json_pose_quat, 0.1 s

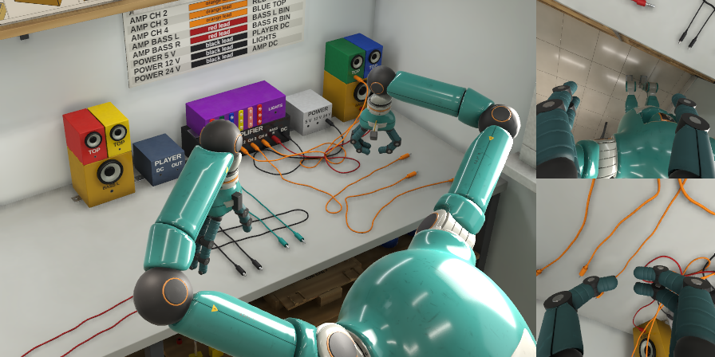R 432 -533 95, 8 -15 -98, 90 44 1, 19, tips 0 -19 129, 12 18 131, -12 18 131. L 372 167 258, 0 0 -100, 0 -100 0, 126, tips 0 75 145, 12 -74 147, -12 -74 147. Base. Camera -404 1102 1231, 48 -67 -56, -81 -59 2
{"right": {"position": [0.432, -0.533, 0.095], "rotation": [0.075, 0.529, 0.844, -0.044], "gripper": 0.019, "thumb": [0.000, -0.019, 0.129], "index": [0.012, 0.018, 0.131], "middle": [-0.012, 0.018, 0.131]}, "left": {"position": [0.372, 0.167, 0.258], "rotation": [0.000, 1.000, 0.000, 0.000], "gripper": 0.126, "thumb": [0.000, 0.075, 0.145], "index": [0.012, -0.074, 0.147], "middle": [-0.012, -0.074, 0.147]}, "base": [0.000, 0.000, 0.000]}

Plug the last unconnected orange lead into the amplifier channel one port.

{"right": {"position": [0.404, -0.562, 0.089], "rotation": [0.068, 0.642, 0.762, -0.054], "index": [0.012, 0.017, 0.131]}}
